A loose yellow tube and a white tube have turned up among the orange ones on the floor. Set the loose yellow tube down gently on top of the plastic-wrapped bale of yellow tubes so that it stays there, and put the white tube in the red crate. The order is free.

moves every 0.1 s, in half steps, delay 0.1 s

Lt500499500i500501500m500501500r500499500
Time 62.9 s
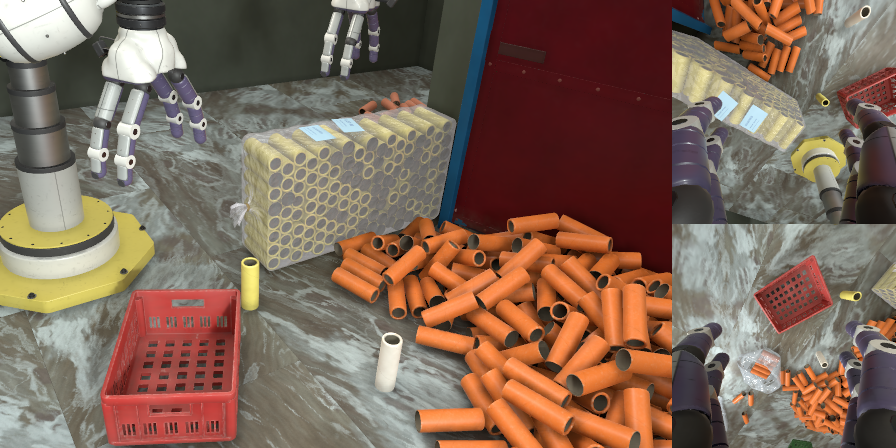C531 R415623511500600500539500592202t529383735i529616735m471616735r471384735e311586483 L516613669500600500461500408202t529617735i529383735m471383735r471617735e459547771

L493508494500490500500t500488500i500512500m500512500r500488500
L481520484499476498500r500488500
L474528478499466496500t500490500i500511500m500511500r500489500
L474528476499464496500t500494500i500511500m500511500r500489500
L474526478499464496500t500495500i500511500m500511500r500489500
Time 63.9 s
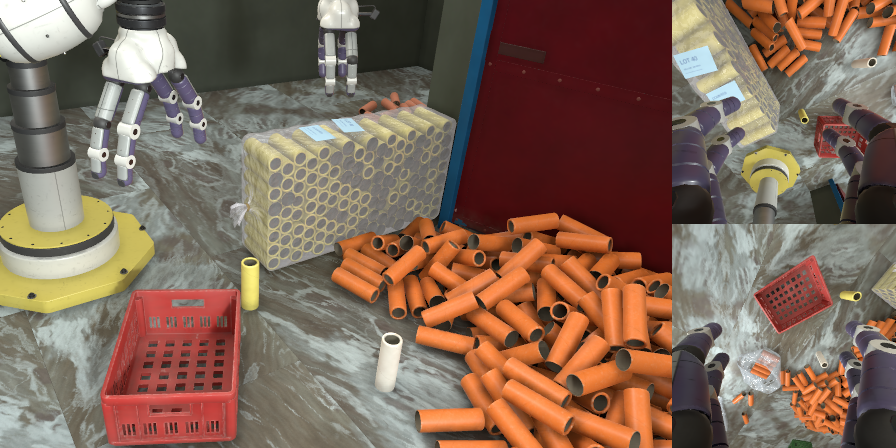C531 R415623511500600500539500592202t529383735i529616735m471616735r471384735e311586483 L505625659506600501519500402147t529590735i529418735m471418735r471582735e460551768

L478524481501466497500t500491500i500511500m500511500r500489500e503500490
L479522480501466497500t500491500i500511500m500511500r500489500
L479522480501466497500t500491500i500512500m500512500r500488500
L480518482501466497500t500490500i500512500m500512500r500488500
L480520482501466497500t500490500i500512500m500512500r500488500
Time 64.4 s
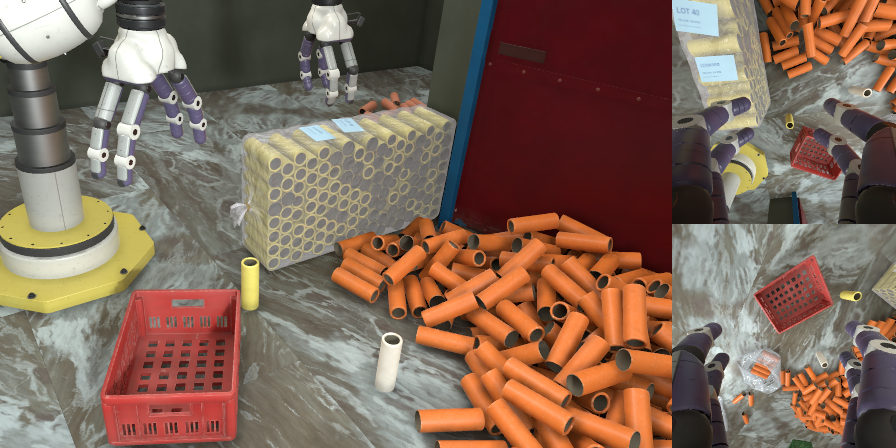C531 R415623511500600500539500592202t529383735i529616735m471616735r471384735e311587483 L499631654508600505552500414113t529575735i529436735m471436735r471564735e461552763

L480522482501466497500t500491500i500512500m500512500r500488500
L481522484502466499500t500489500i500512500m500512500r500488500
L480520482502466499500t500489500i500505500m500505500r500495500
L481520479502464499500t500488500i500505500m500505500r500495500
L482520481504464499500t500488500
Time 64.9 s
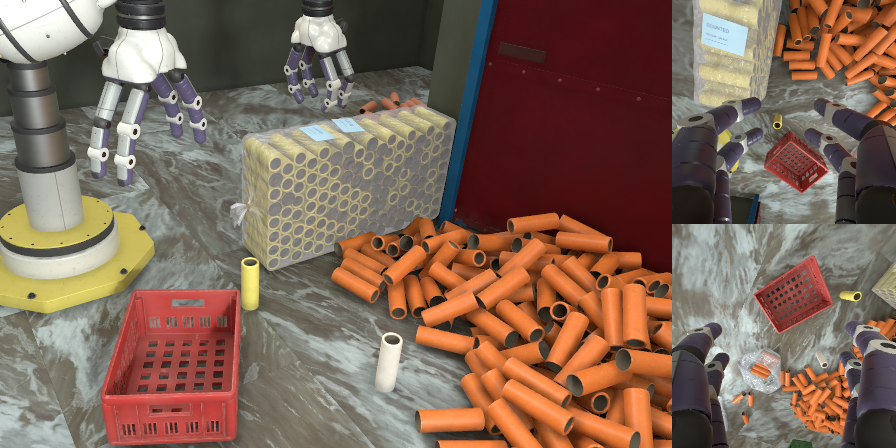C531 R415623511500600500539500592202t529383735i529616735m471616735r471384735e311587483 L494637649508599510578500438082t529557735i529449735m471449735r471551735e463554756

L483520483504466499500t500497499i500508499m500508499r500492499
L481520484502466499500t500489498i500519496m500519496r500481496
L483520483502466499500t500494499i500506499m500506499r500494499
L482520481504466499500t500498500i500493501m500493501r500507501e503502469
L482520481504466499500t500503501
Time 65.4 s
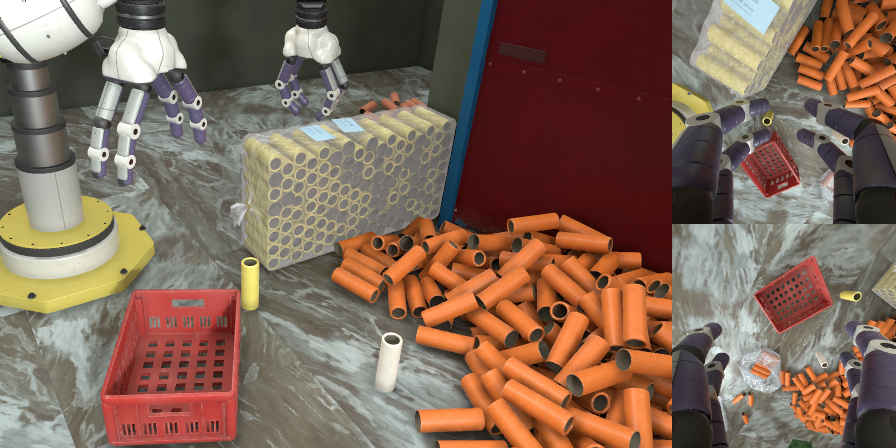C531 R415623511500600500539500592202t529383735i529616735m471616735r471384735e311587483 L489643645505599515595500468061t529546734i529459734m471459734r471541734e464556748

L483518483504464499500
L483522485503464501500
L483522483503466501500
L483518483504464499500
L483518483504464499500
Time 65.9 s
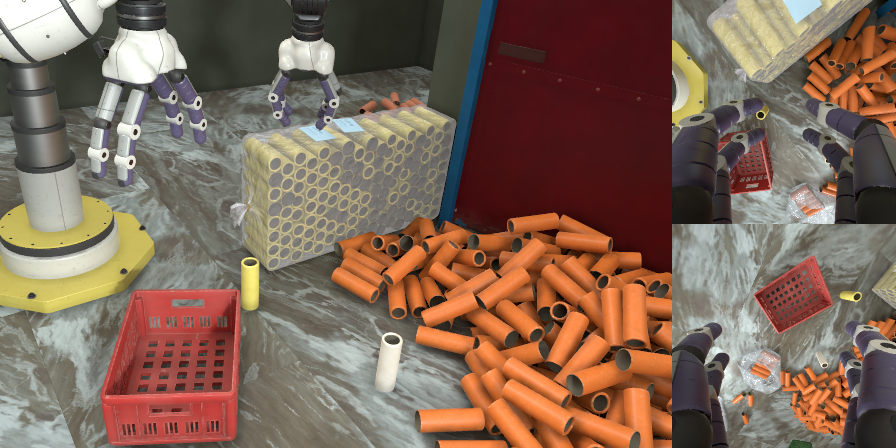C531 R415623511500600500539500592202t529383735i529616735m471616735r471384735e311586483 L484648640500598519600500503070t529548734i529452734m471452734r471548734e465559740

L483520483503464501500
L483520483503466501500
L483520483503466501500
L485520482503466501500
L483520483503464501500
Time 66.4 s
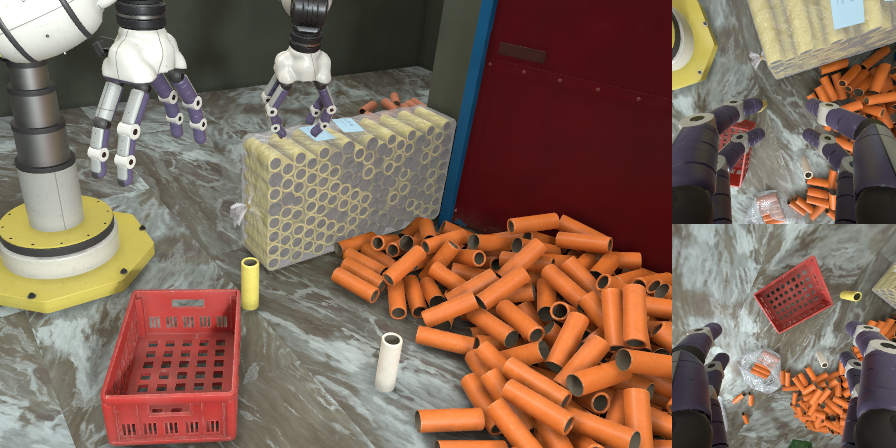C531 R415623511500600500539500592202t529383735i529616735m471616735r471384735e311586483 L479653636493598521594500534070t529548734i529452734m471452734r471548734e465562735

L483520483503464501500
L483520483501466502500e499510487
L483522483501464504500e499510487
L483520483501464504500
L483522483501464504500
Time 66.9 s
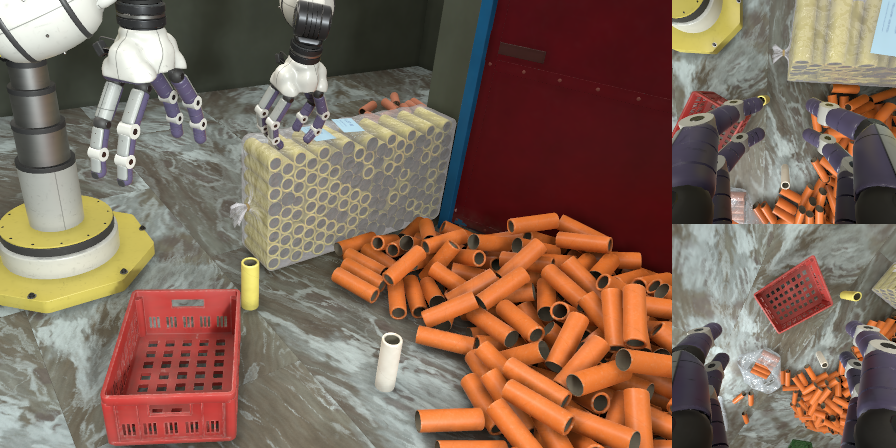C531 R415623511500600500539500592202t529383735i529616735m471616735r471384735e311586483 L473659631483597519574500567070t529548734i529452734m471452734r471548734e464567729

L483522483501464502500
L481522484501466502500
L481522484501466502500
L480522482500464504500
L480522482500464504500
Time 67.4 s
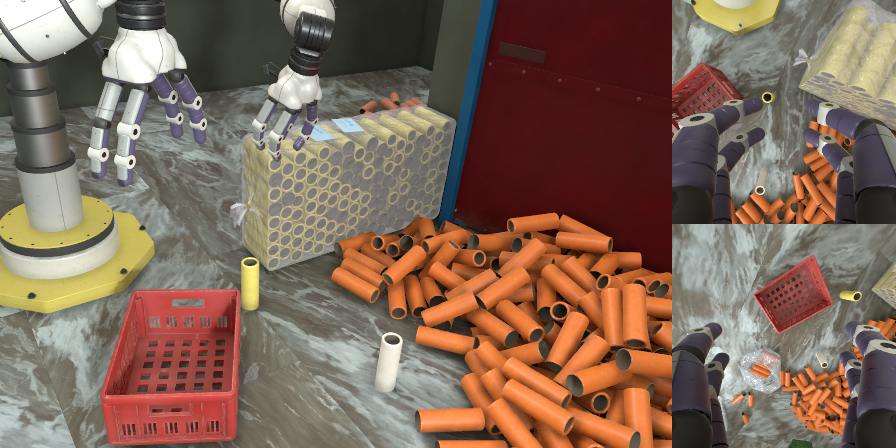C531 R415623511500600500539500592202t529383735i529616735m471616735r471384735e311586483 L468665626475596514547499588070t529548734i529452734m471452734r471548734e464571728

L480524482500464504500
L478524483499464503500
L478526483499464503500
L478526481500464504500
L477526479498466505500
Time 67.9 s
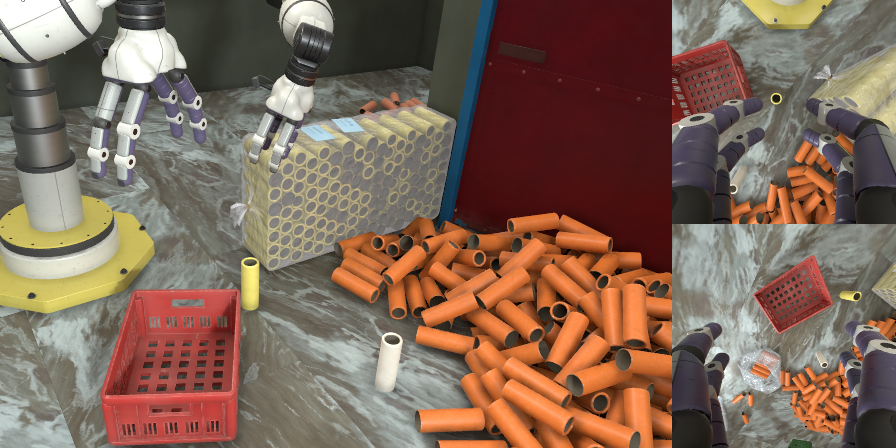C531 R415623511500600500539500592202t529383735i529616735m471616735r471384735e311586483 L462672620469595505513499599070t529548734i529452734m471452734r471548734e463577730

L481522484497472503500
L488514492498484501500
L494506496498492501500
L492504495497494503500e503486503
L484506487e509438490
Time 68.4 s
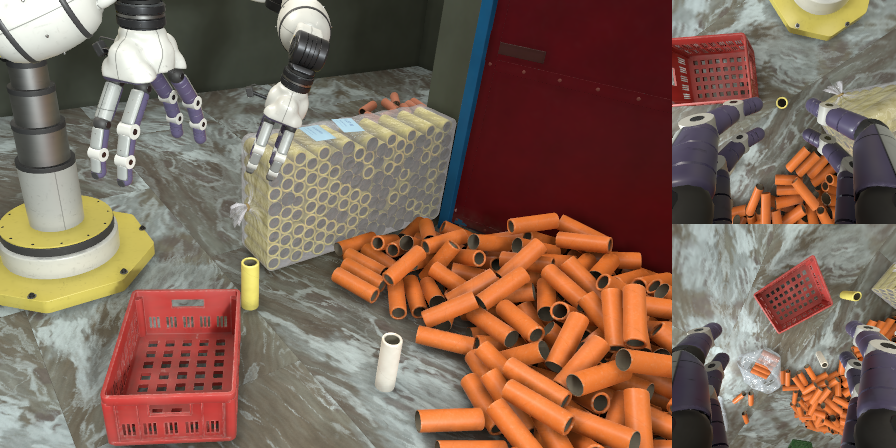C531 R415623511500600500539500592202t529383735i529616735m471616735r471384735e311587483 L458675617466594499497500600070t529548734i529452734m471452734r471548734e463578732

L485506489499496503500e511400474
L499502498500492500500e508382476
L508502505499490498500e503408486
L503502503498492501500e500442494
L497506499499492503500e499464492
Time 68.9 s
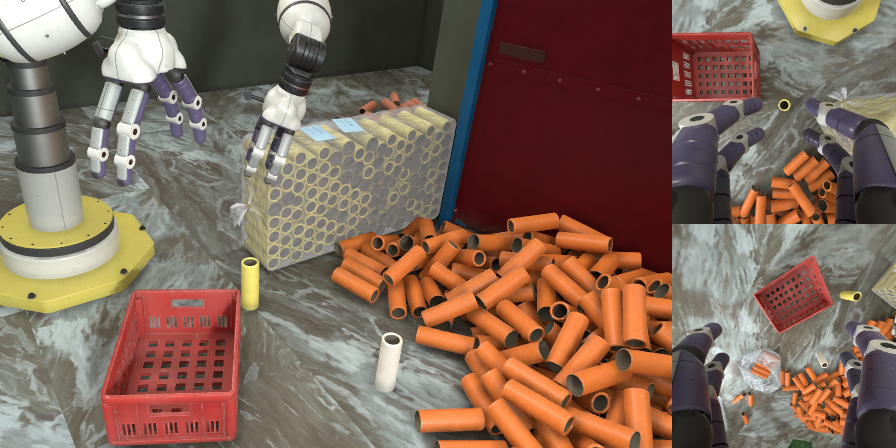C531 R415623511500600500539500592202t529383735i529616735m471616735r471384735e311586483 L456677616466594497490500600070t529548734i529452734m471452734r471548734e464555726

L499502498500494500500
L498502501e500488494
Le499490498
hold
L500500500
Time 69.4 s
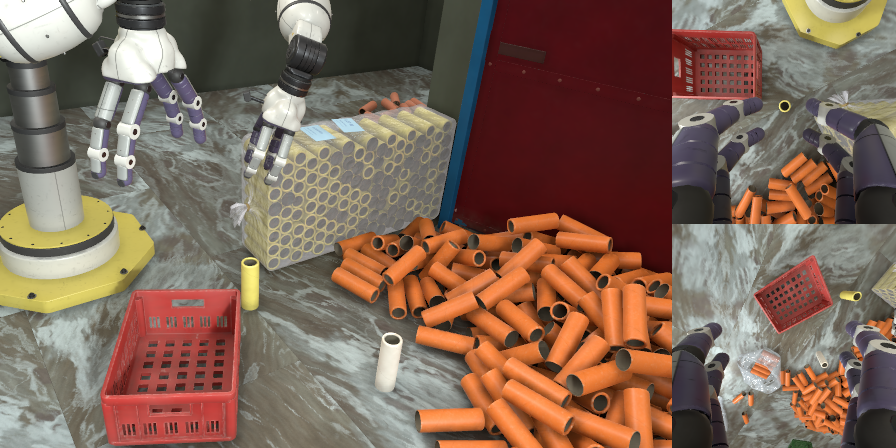C531 R415623511500600500539500592202t529383735i529616735m471616735r471384735e311586483 L456677615466594496488500599070t529548734i529452734m471452734r471548734e464551725

R500504500 L500504500
R500508500e500508500 L500508500e501510502
R500518500e501516497 L500518500e503518501
R500528500e501528497 L500528500e503526501
R500538500e503536497 L500536500e504530499
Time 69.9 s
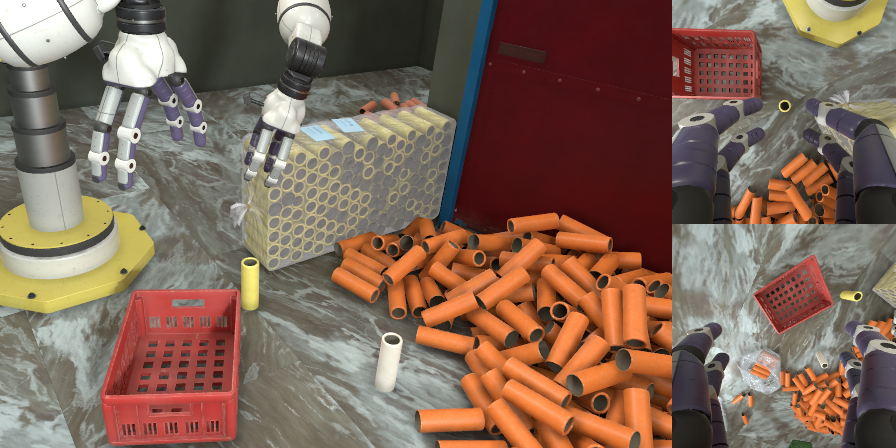C531 R415627511500600500539500592202t529383735i529616735m471616735r471384735e311590483 L456681615466594496488500599070t529548734i529452734m471452734r471548734e465555725

R500542500e502540495 L500542500e505532496
R500550500e502546495 L498550501e504536494
R500556500e500548494 L500554500501500502500e506538493
R500548500e502544493 L500546500e507534495
R499544498e503544492 L498544501e505532496
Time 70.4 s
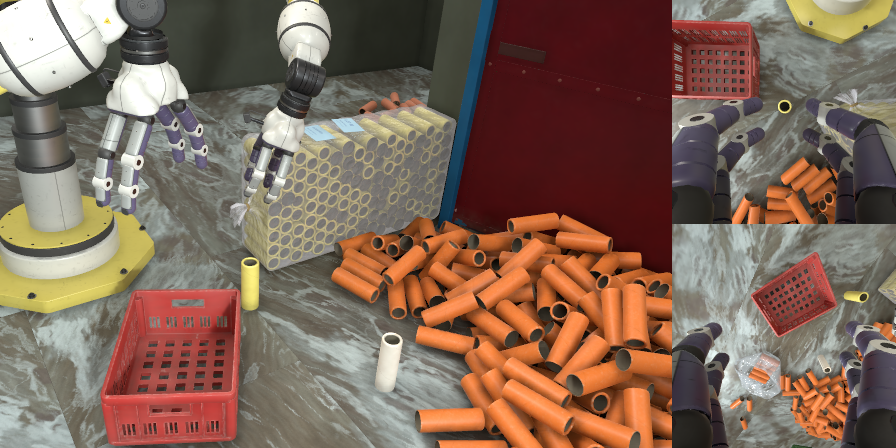C531 R415640511500600500539500592202t529383735i529616735m471616735r471384735e311600482 L456693615466594496488499599070t529548734i529452734m471452734r471548734e466563724

R500546500501500502500e504546494 L500546500e507534495
R500548500e504544494 L500546500e507534495
R500540500e503542492 L501542502e507530495
R500540500e503544490 L500540500e507528495
R500546500e503546490 L500544500e509532495
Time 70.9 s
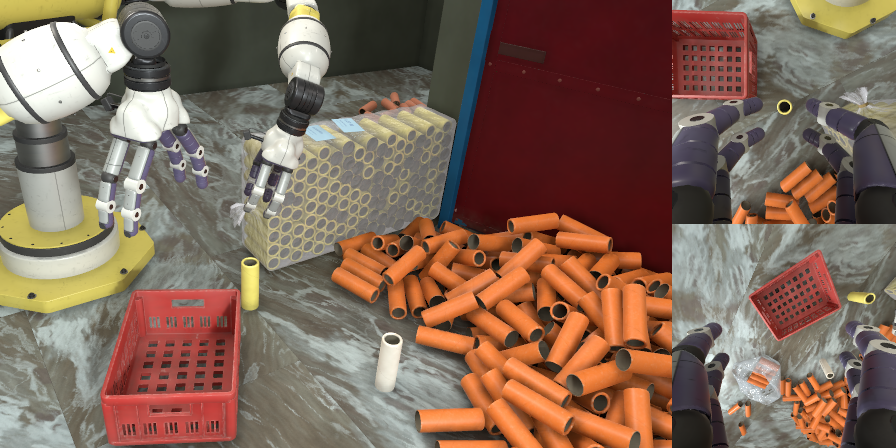C531 R415653511499600500539500592202t529383735i529616735m471616735r471384735e312614479 L456707615466594496487500599070t529548734i529452734m471452734r471548734e468573722

R500548500e503548490 L498546501e508534493
R500500500 L500500500e500500500
hold
hold
R498514501
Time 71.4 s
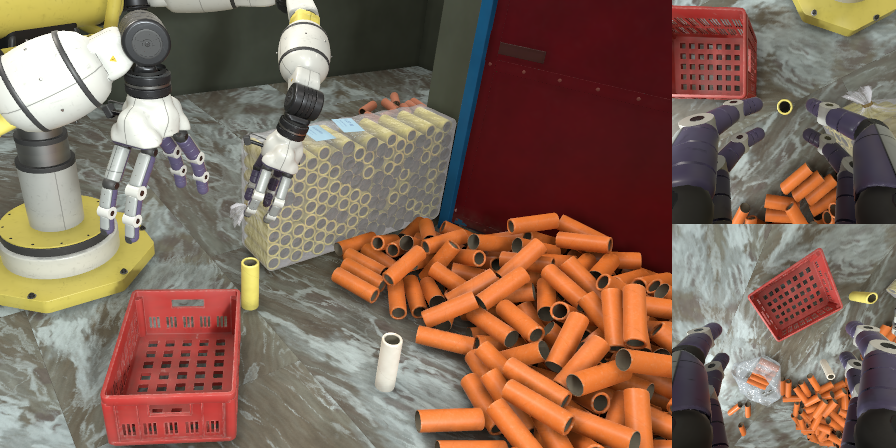C531 R415656511499600500539500592202t529383735i529616735m471616735r471384735e312617479 L456710616465594496488499599070t529548735i529452734m471452734r471548734e468575722

hold
hold
R507490497e504478494
R519458493e511436489
R498502501
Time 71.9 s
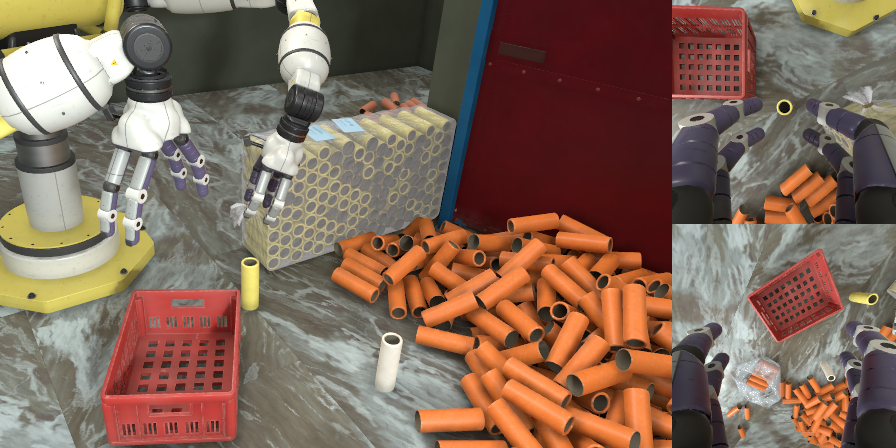C531 R415655512499600500539500592202t529383735i529616735m471616735r471384735e312617479 L456709616466594496488500599070t529548735i529452734m471452734r471548734e468575722

hold
R500502500
hold
hold
E497499
E480493
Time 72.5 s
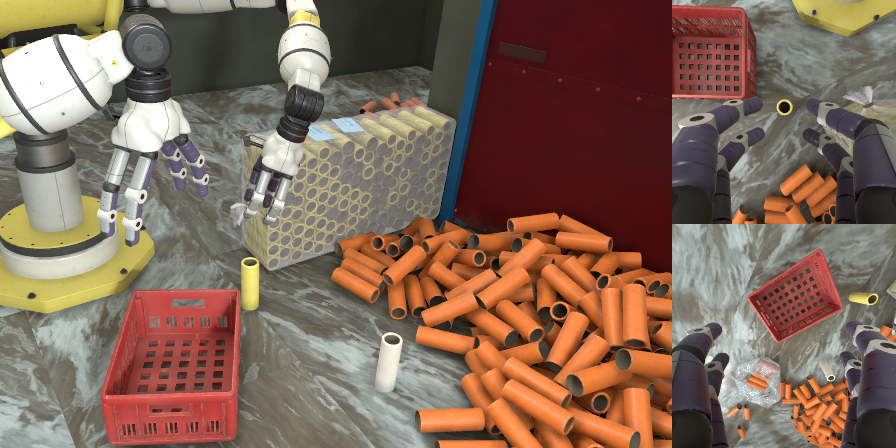C531 R415655512499600500539500592202t529383735i529616735m471616735r471384735e312617479 L456709616465594496488499599070t529548735i529452734m471452734r471548734e468575722

E450484
E415472
E387463
E373458
E378460
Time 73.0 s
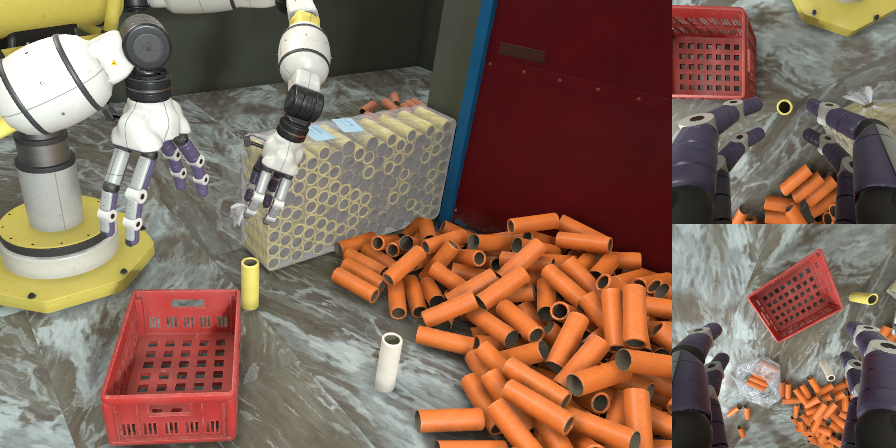C531 R415655512499600500539500592202t529383735i529616735m471616735r471384735e312617479 L456709616465594496488499599070t529548735i529452734m471452734r471548734e468575722

E398467
E432478
hold
hold
hold
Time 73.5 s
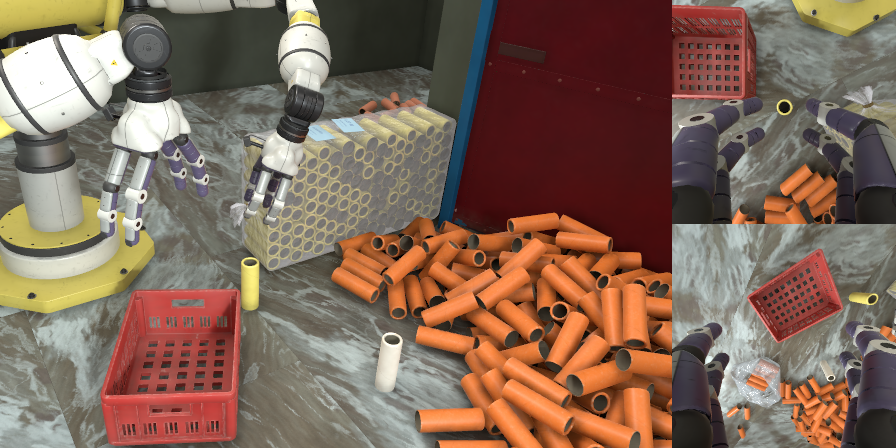C531 R415655512499600500539500592202t529383735i529616735m471616735r471384735e312617479 L456709616465594496488499599070t529548735i529452734m471452734r471548734e468575722

hold
hold
hold
R512502507e507482499
R527500513e515462500
R500500500
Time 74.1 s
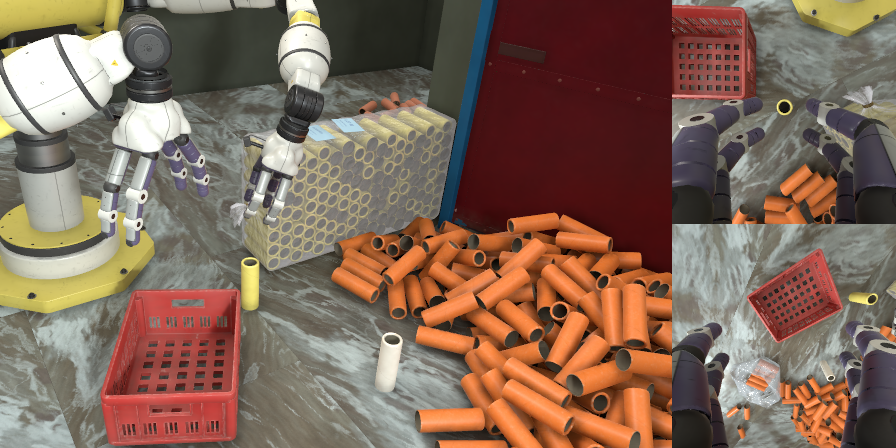C531 R416656512499600500539501592202t529383735i529616735m471616735r471384735e312616479 L456709616465594496488499599070t529548735i529452734m471452734r471548734e468575722

hold
hold
R500500500 L500500500
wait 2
R504498500
R517490500502502496500
R539478501501504492500e514482503
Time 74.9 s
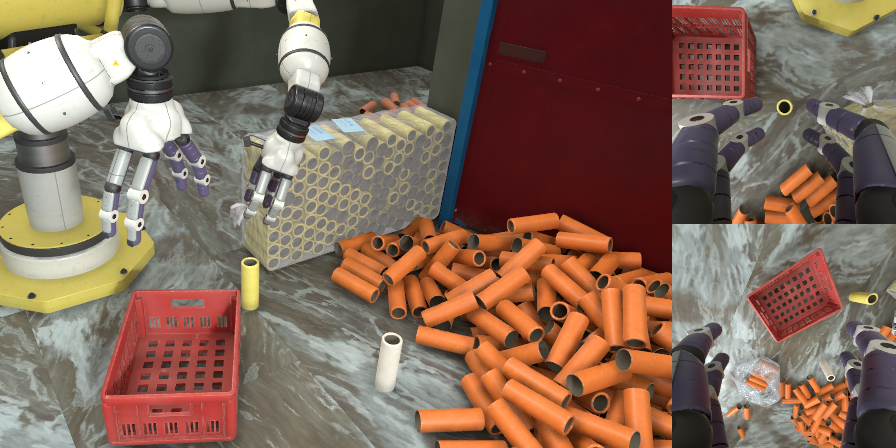C531 R416655512499600500539500592202t529383735i529616735m471616735r471384735e313616479 L456710616465594496488499599070t529548735i529452734m471452734r471548734e468575722

R559464498502506486500e521470506
R580448496503508482500e527460509
R597432494503510477500e531454513
R612418496502510473500e535446514
R621402493503512467500e534440516
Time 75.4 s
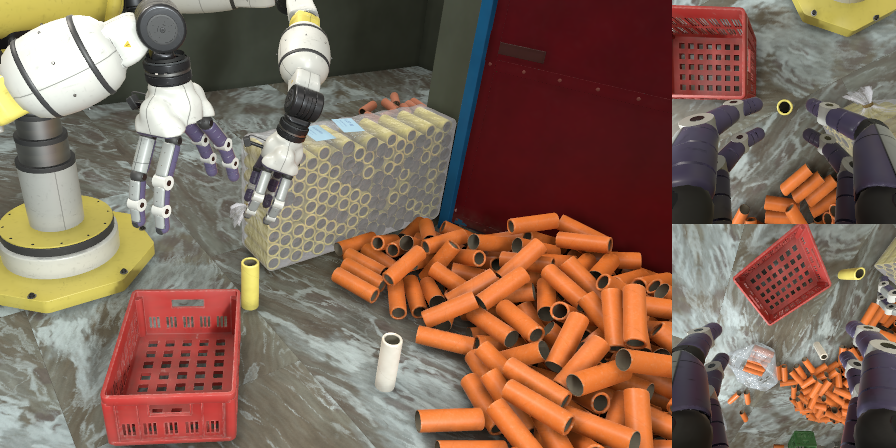C531 R438642511513599503545491589202t529383735i529616735m471616735r471384735e323604483 L456710616465594496488499599070t529548735i529452734m471452734r471548734e468575721

R624390492502512464500e532436517
R627378491501514461500e531432519
R623372490499514461500e527434520
R615368489499512461500e520436519
R606362489500512459500e517438518
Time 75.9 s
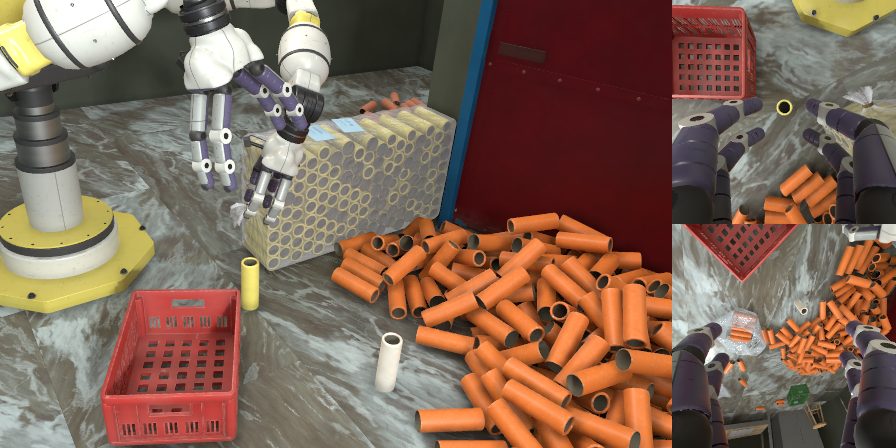C531 R472611509540592503550476583202t529383735i529616735m471616735r471384735e335583492 L456710616465594497488499599070t529548735i529452734m471452734r471548734e468575721

R593366490499512461500e513444516
R578380489497510464500e506452511
R564396492498508469500e505460509
R551414493498508473500e502470505
R536432495498506480500
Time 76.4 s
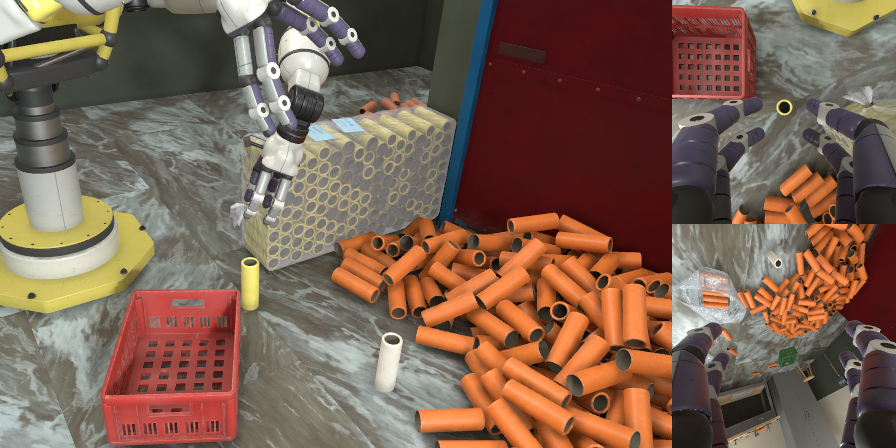C531 R495579507561579500548462579202t529383735i529616735m471616735r471384735e340567499 L456710616465594496488499599070t529548735i529452734m471452734r471548734e468576722

R521456496498504484500
R508482497
hold
hold
hold
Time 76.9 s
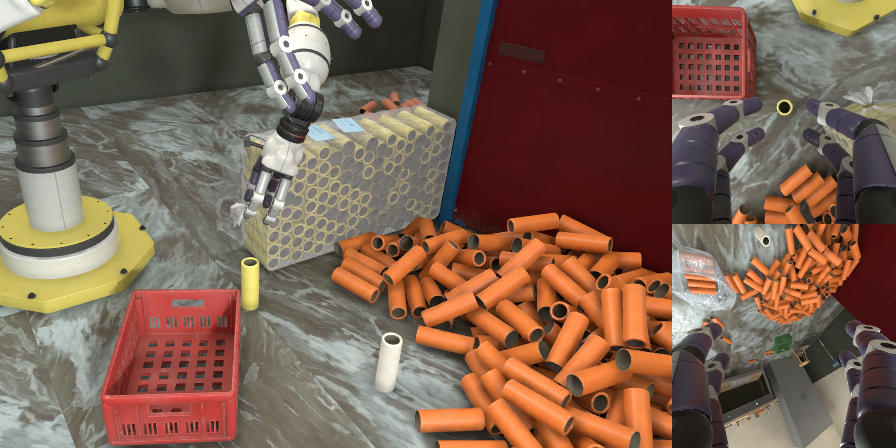C531 R499571506567574498547459578202t529383735i529616735m471616735r471384735e340566499 L456710616465594496488499599070t529548735i529452734m471452734r471548734e468575722

hold
E511501
E537505
E570510
E602515
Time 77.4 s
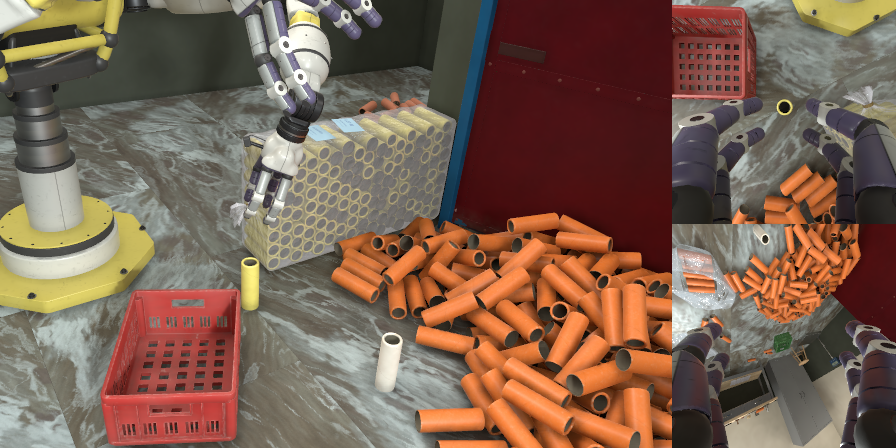C531 R499571506568573498547459578202t529383735i529616735m471616735r471384735e339567499 L456709616465594496488499599070t529548735i529452734m471452734r471548734e468575722

E621518
E625519
E612517
E584513
hold
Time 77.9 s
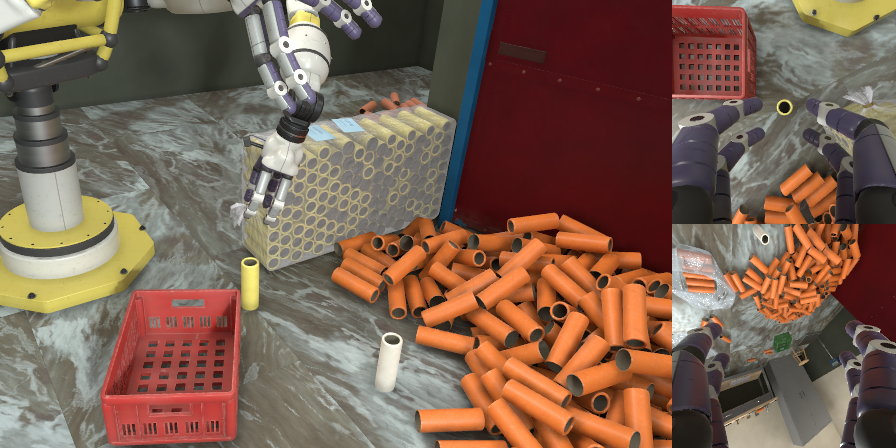C531 R499571506568573498547459578202t529383735i529616735m471616735r471384735e339567499 L456710616465594496488499599070t529548735i529452734m471452734r471548734e468575722

hold
hold
hold
hold
hold
hold
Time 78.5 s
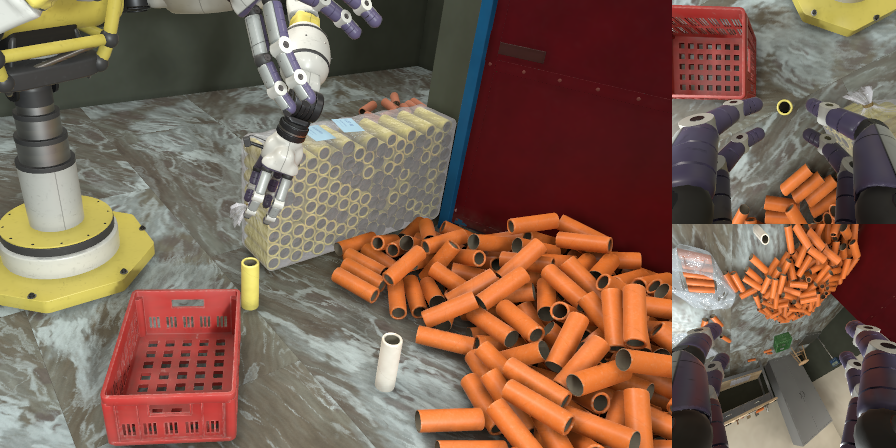C531 R499571506568573498547459578202t529383735i529616735m471616735r471384735e339567499 L456710616465594496488499599070t529548735i529452734m471452734r471548734e468575722

R502502499 L500502500
R502512499e508520503 L500512500e503514501
R502528499e515546505 L498526501e507526502
R504546499501500502500e518566502 L497542503501500502500e508534499
R503556497e519576499 L499550503e509536495
R502560499e518582495 L500554500e508536488
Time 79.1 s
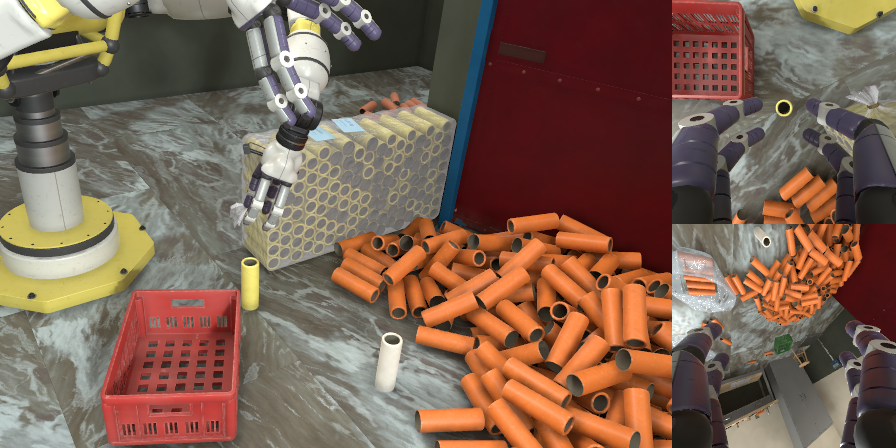C531 R499578506567574498547459578202t529383735i529616735m471616735r471384735e342575499 L455717616465594497488499599070t529548735i529452734m471452734r471548734e469580721

R503556501e515576494 L499552498e508532488
R503548501500502500500e516566496 L498546501e508530488
R503542501e514558497 L500540500e510526492
R500538500e514554497 L501540502e509526490
R500540500e513552495 L500540500e509528490
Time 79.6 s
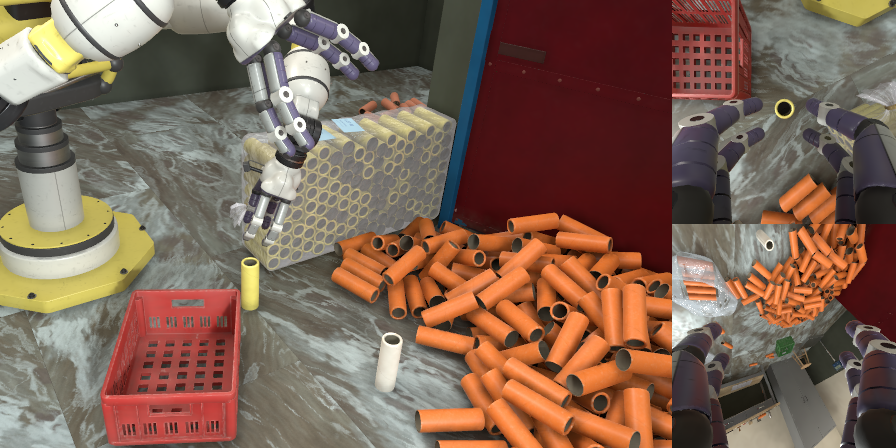C531 R500593506567574498548459578202t529383735i529616735m471616735r471384735e346598497 L455731616465594496488499599070t529548735i529452734m471452734r471548734e472590719

R502542499e513556495 L500542500e508528488
R500538500e513552495 L500538500e508524488
R500538500e513550495 L500534500e508522488
R500534500e513548495 L500532500e509522490
R500534500e514548497 L500534500e509522490
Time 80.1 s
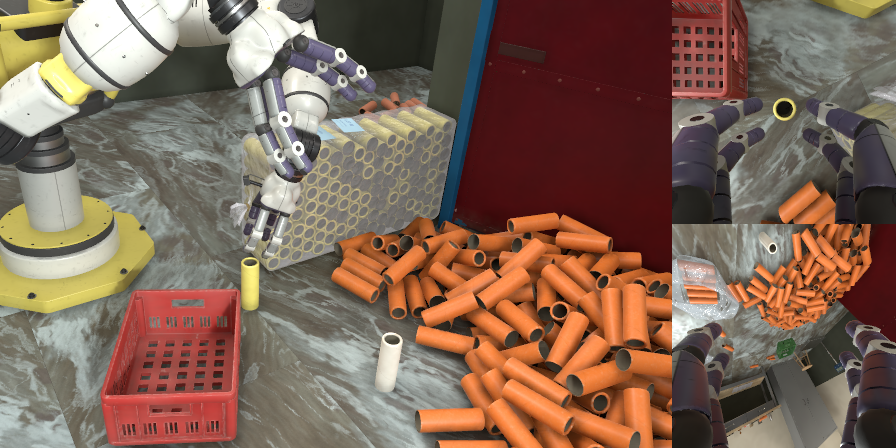C531 R500603505567574498548459578202t529383735i529616735m471616735r471384735e349612496 L455741616465594496488499599070t529548735i529452734m471452734r471548734e475597717

R499532503e516548496 L502534499e508520488
R499528503e516548496 L502530499e508518488
R498520501e518544497 L502522499e509516495
R496504501497500499500e516528502 L502508499
R499494503e508508505 L504498499
